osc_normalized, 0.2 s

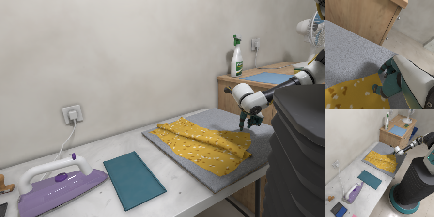R 155 -528 64, 20 -13 -97, -72 -69 -6, 20, tips 15 23 124, 15 71 126, 7 44 74, -10 40 66, -22 40 59. Camera 255 386 491, 30 -90 -33, -95 -28 -9

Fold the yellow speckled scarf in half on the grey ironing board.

[0.007, 0.003, -0.071, 0.018, -0.009, 0.000, 0.58, 0.000, 0.000, 0.000, 0.000, 0.000, 0.000, 0.000, 0.000, 0.000, 0.000, 0.000, 0.000, 0.000, 0.000, 0.000]
